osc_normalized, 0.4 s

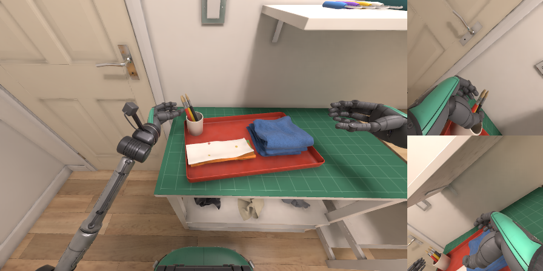R 458 -363 225, 41 88 -26, 91 -42 0, 73, tips 15 3 124, 21 91 125, 4 91 125, -13 91 121, -27 93 108. L 590 99 153, 64 -76 -11, -75 -65 12, 36, tips 15 -21 124, 21 -72 125, 4 -72 126, -12 -73 121, -27 -75 109. Base. Head 0 36. Camera 170 0 455, 68 0 -73, 0 -100 0

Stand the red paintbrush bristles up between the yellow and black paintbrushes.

[0.000, 0.000, 0.000, 0.000, 0.000, 0.000, -0.52, 0.000, 0.000, 0.000, 0.000, 0.000, 0.000, 0.000, 0.000, 0.000, 0.000, 0.000, 0.000, 0.000, 0.000, 0.000, -0.194, 0.260, 0.117, 0.009, 0.002, -0.018, -0.04, -0.001, 0.035, 0.000, 0.000, -0.039, 0.000, 0.003, -0.041, -0.006, -0.003, -0.041, 0.000, -0.001, -0.036, 0.001, 0.000, 0.000, 0.000, 0.000, 0.000]
